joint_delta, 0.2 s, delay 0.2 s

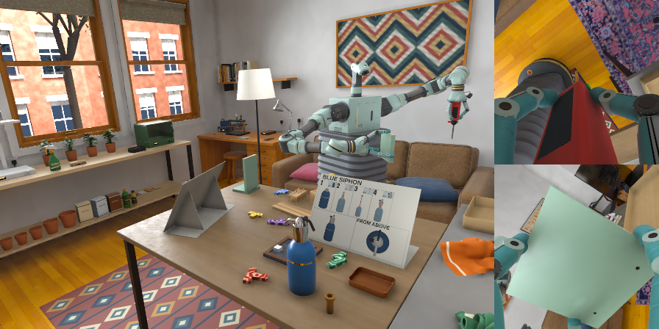R joints 7 70 -12 112 -34 40 -95, 481 -245 359, 52 86 0, -1 1 -100, 130, tips 0 -62 150, 67 35 148, -72 38 146. L joints 130 63 -109 105 -115 129 12, 423 395 415, -1 0 -100, 96 28 -1, 39, tips 0 24 145, 21 -19 145, -28 -7 145. Torso joints 409. Base. Camera 1503 -1512 705, -86 44 -26, 47 88 -7

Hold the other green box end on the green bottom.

R497501502503501498500485t500539495i424471487m575468492 L502501499500499501498485t500463475i457529459m551520457 B426454430
